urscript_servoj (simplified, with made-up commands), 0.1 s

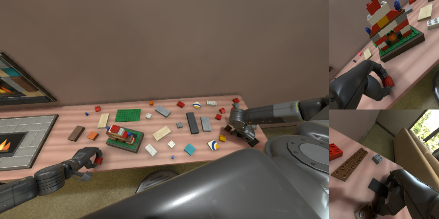R joints 65 83 -121 106 -130 75 -14, 176 -547 -4, 0 -1 -100, -52 -85 0, 24, tips 16 19 107, 16 74 107, 6 44 75, -10 40 66, -22 39 60. L joints 70 70 -122 123 3 -35 78, 312 251 25, 0 0 -100, -90 43 0, 26, tips 15 -25 124, 24 -67 125, 6 -66 125, -10 -41 57, -21 -40 52. Torso joints 382. Base. Head -20 54. Camera 58 -25 664, 55 -20 -81, -34 -94 0
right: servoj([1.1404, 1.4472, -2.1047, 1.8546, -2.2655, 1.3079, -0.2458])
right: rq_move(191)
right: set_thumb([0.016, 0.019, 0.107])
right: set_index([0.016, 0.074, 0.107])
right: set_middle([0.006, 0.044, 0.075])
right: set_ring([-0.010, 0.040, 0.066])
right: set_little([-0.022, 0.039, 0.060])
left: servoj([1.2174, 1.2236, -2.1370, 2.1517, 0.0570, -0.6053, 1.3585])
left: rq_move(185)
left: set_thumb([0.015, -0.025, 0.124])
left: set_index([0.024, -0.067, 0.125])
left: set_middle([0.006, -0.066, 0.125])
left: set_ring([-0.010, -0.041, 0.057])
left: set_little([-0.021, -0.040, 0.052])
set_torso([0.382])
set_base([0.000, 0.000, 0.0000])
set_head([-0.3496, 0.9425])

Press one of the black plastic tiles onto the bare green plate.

right: servoj([1.1451, 1.4554, -2.1005, 1.8651, -2.2630, 1.3140, -0.2531])
right: rq_move(210)
right: set_thumb([0.016, 0.026, 0.105])
right: set_index([0.017, 0.069, 0.106])
right: set_middle([0.006, 0.044, 0.073])
right: set_ring([-0.010, 0.040, 0.064])
right: set_little([-0.021, 0.039, 0.059])
left: rq_move(225)
left: set_thumb([0.017, -0.046, 0.118])
left: set_index([0.023, -0.058, 0.123])
left: set_middle([0.005, -0.056, 0.121])
left: set_ring([-0.010, -0.041, 0.056])
left: set_little([-0.021, -0.041, 0.051])
set_base([0.000, 0.000, 0.0001])
